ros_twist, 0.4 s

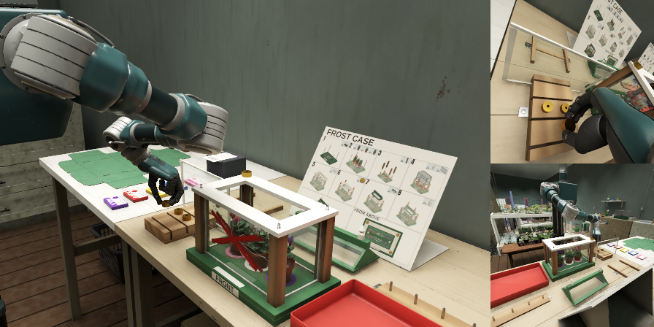R 403 162 97, 0 -1 -100, 85 -53 0, 17, tips 15 31 124, 24 62 125, 6 64 125, -10 43 56, -22 42 51. Base. Camera -129 -849 565, 60 74 -30, 78 -63 1

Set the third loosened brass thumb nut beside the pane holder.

twist: {linear: {x: -0.001, y: 0.000, z: -0.103}, angular: {x: 0.00, y: 0.00, z: 0.00}}
gripper: {position: 0.002}
thumb: {thumb_x: -0.001, thumb_y: -0.028, thumb_z: 0.008}
index: {index_x: 0.002, index_y: 0.009, index_z: 0.001}
middle: {middle_x: 0.000, middle_y: 0.013, middle_z: 0.005}
ring: {ring_x: 0.000, ring_y: 0.000, ring_z: 0.000}
little: {little_x: 0.000, little_y: 0.000, little_z: 0.000}
cmd_vel: {linear: {x: 0.000, y: 0.000}, angular: {z: 0.000}}
